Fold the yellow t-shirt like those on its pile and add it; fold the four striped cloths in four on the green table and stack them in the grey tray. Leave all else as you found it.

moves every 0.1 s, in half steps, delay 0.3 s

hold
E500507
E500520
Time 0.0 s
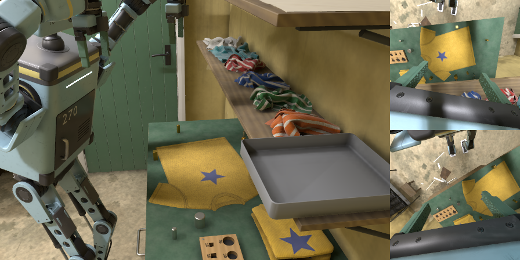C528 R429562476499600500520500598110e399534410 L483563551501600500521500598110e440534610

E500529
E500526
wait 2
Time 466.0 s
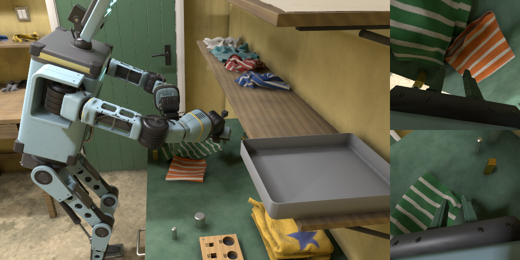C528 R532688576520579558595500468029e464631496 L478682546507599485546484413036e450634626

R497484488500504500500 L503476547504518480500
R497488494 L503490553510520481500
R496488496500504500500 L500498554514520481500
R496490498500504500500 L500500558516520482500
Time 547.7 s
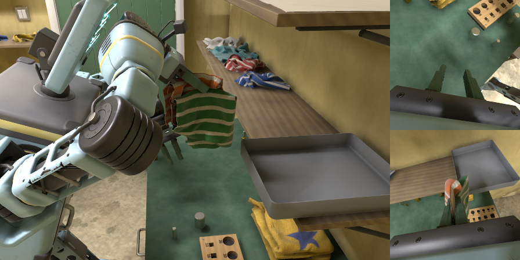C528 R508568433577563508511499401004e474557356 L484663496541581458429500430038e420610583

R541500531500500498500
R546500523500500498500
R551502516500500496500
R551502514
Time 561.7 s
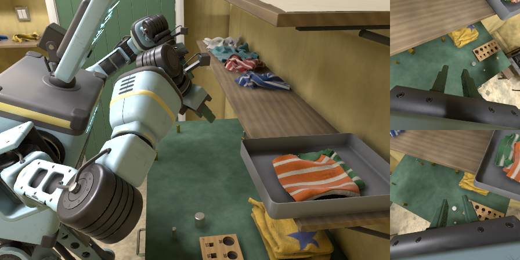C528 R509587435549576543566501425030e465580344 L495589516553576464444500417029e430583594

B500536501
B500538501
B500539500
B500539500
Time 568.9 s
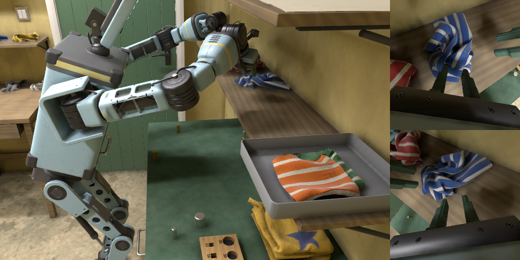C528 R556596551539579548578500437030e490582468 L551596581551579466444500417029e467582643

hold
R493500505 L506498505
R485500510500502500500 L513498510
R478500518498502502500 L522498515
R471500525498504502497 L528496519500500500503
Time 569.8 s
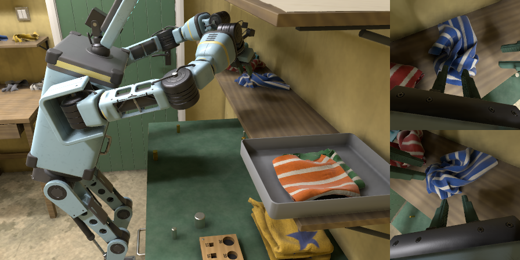C528 R551596555539580546577500436027e490581469 L556596584551579465444500417032e468582641

R492514555498508502500 L546508517
R494518554500506500500 L541512513
R495520546500506500500 L533514508
R496520536 L528512505
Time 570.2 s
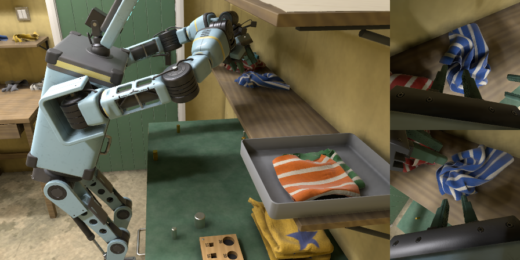C528 R546597566539581543574500432027e490579478 L566596589550579465444500417032e471582633

R497514528500502500500 L520510504
R496510520500502500500 L512508501
R499506510 L506504501
hold
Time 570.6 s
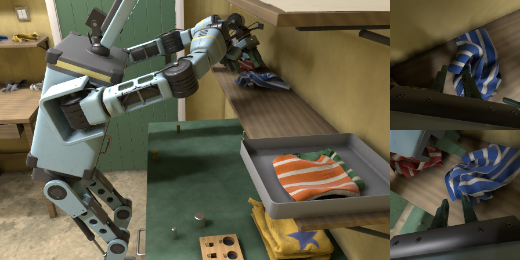C528 R545601576541582541570500429027e490579487 L574599591550579465444500417032e475582623

hold
hold
R498504504500498500500 L502504500
R495508506500496500500 L502508498
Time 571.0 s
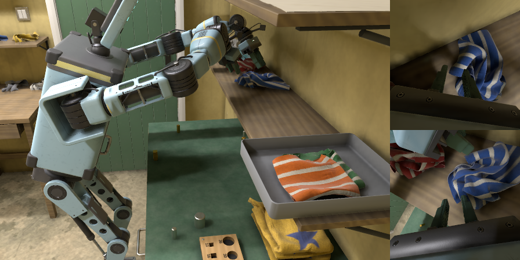C528 R544603578541582540570500428027e490580490 L575600591551579465444500417032e475582620

R495512509500494500500 L504514496
R497514512500492500497 L506518497500500500497
R495518511500488502500 L507524493500502500500
R495522509500488502500 L507528493
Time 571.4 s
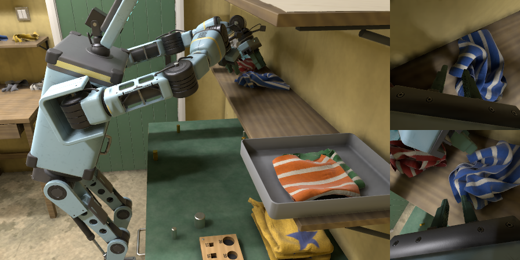C528 R544604579541582541571500430027e490580490 L576601591551579466444500417032e475582620

R497524506500492500500 L507530491500502500500
R500524504500494500500 L507528493500504500500
R506518499 L505522494
R511512495 L502516498
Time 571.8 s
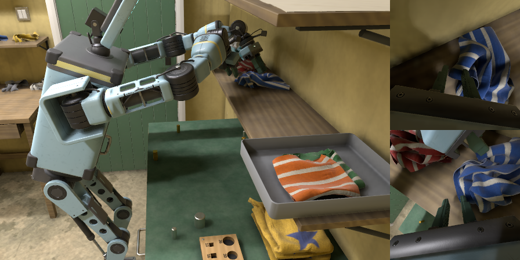C528 R543608581537582544576500436024e491583490 L577606590550579465443500418029e476585619

R511506493 L500512502
R509504493 L500508500
hold
hold
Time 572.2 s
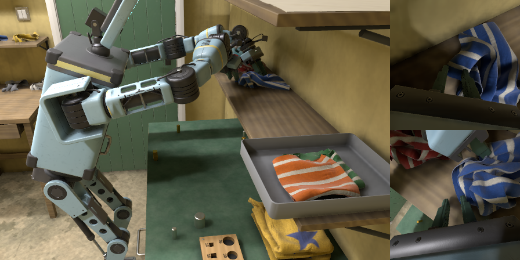C528 R544612581536582545578500437024e491586490 L578611589550579464442500419029e477587619

hold
hold
L500504500
hold
L500506500
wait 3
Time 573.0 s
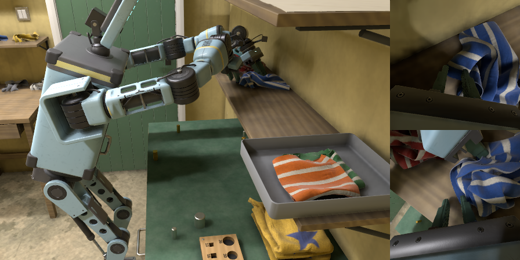C528 R545612580536582545578501437024e491586489 L578611589550579464442500419029e477588619

hold
L500506500502500500497
hold
L500506502500500500497
hold
L502506502502500502497
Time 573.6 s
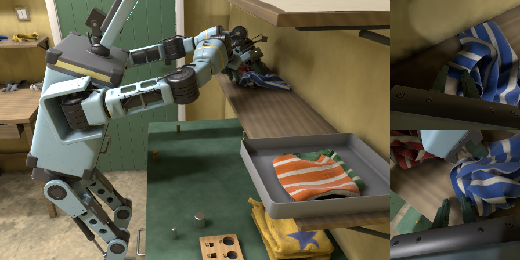C528 R545612580536582545578501437024e491586489 L578611588550579464442500419026e477588620

hold
L502508502502500500497
hold
L502506504
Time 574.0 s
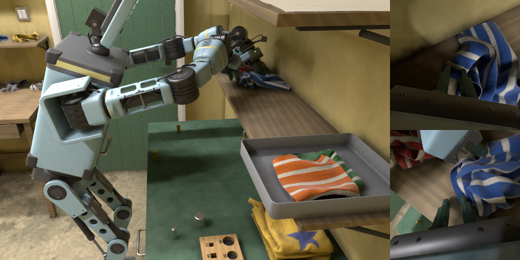C528 R545612580536582545578500437024e491586489 L578611588550579464442500419020e477588620

L502506502
L502508502500500500497
L502506502500500500497
hold
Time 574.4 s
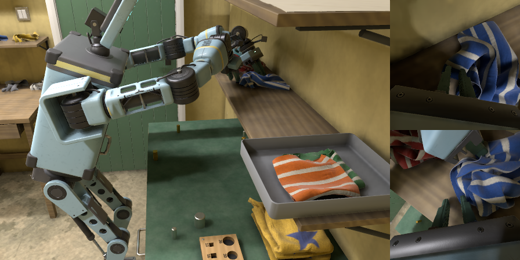C528 R545612580536582545578500437024e491586489 L578611588550578464442500419018e477588620

hold
L502508502502500502497
L502506502502500502497
L502506502502500500497
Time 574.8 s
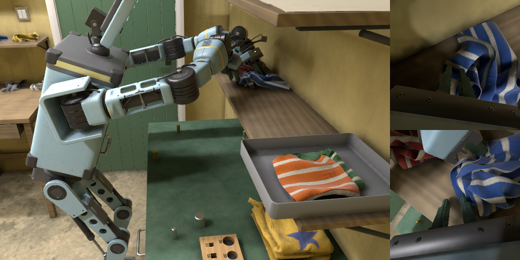C528 R545612580536582545578500437024e491586489 L578611588550578463442500419015e477588621

hold
L502508504
hold
L502506502502500502497
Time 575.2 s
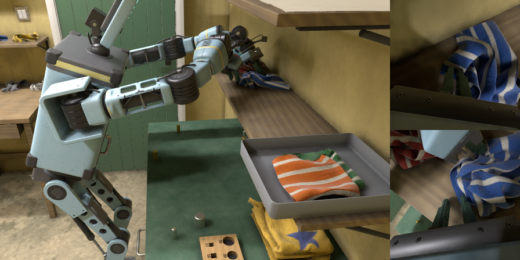C528 R545612580536582545578501437024e491586489 L578611588550578464441500419008e477588620

hold
L502508502500498500508
hold
hold
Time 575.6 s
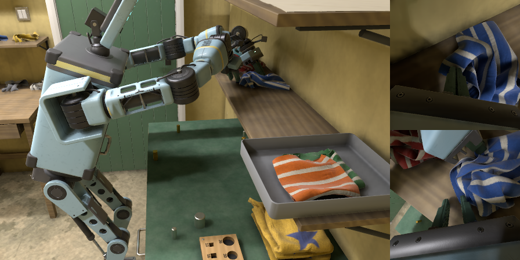C528 R545612580536582545578500437024e491586489 L578611588550579464441500419000e477588620

hold
hold
L500506502
hold
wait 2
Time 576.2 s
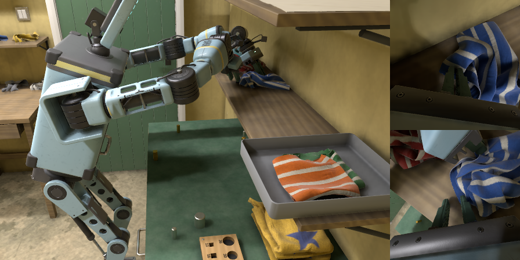C528 R545612580536582545578500437024e491586489 L578611589551578464442500419006e477588621

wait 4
L500508500
hold
hold
L502506500502500502495
hold
L500508502
hold
L502506502
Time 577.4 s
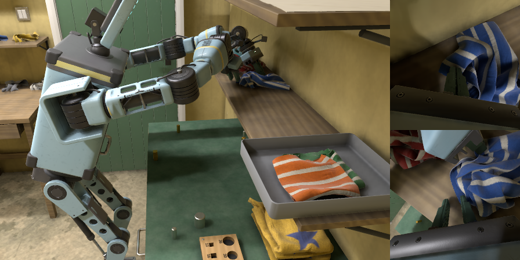C528 R545612580536582545578500437024e491586489 L578611588550578464442500419000e477588620

hold
hold
hold
L500508502
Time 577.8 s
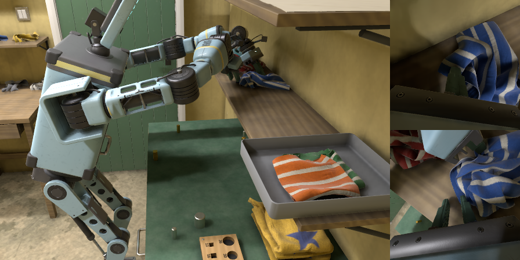C528 R545612580536582545578500437024e491586489 L578611588550579464442500419000e477588620

hold
hold
hold
L502506502
hold
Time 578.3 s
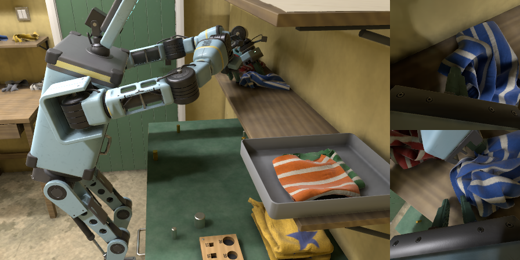C528 R545612580536582545578500437024e491586489 L578611588551578464442500419000e477588620

hold
hold
L500508502
hold
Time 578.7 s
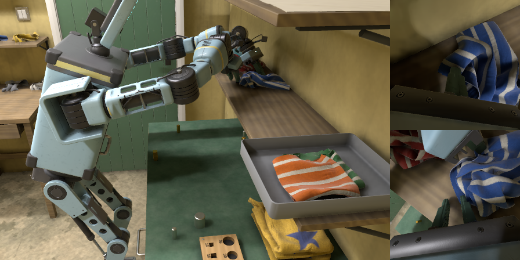C528 R545612580536582545578500437024e491586489 L578611588550579464442500419000e477588620

hold
hold
L502506502
hold
hold
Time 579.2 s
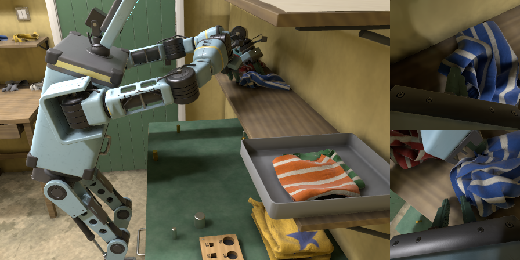C528 R545612580536582545578500437024e491586489 L578611588551578464442500419000e477588620

hold
L500508502
hold
hold
hold
